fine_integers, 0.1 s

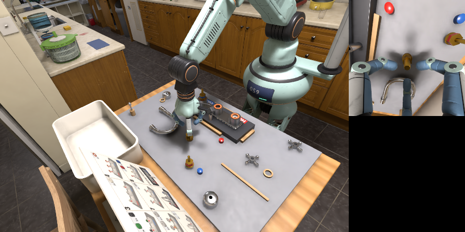R 569 -5 942, 0 1 -100, 99 -15 0, 42, tips 0 -30 132, 25 14 133, -25 15 132. Base. Camera 896 406 1472, -41 -63 -66, -77 62 -12
56927,-522,94164,-23835,-20403,-75,4221,0,-2953,13210,2520,1434,13254,-2474,1472,13225,0,0,0

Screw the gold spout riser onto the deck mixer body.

56946,-562,93836,-24335,-19814,-93,4235,0,-2947,13210,2540,1452,13266,-2519,1503,13240,-6,-2,0
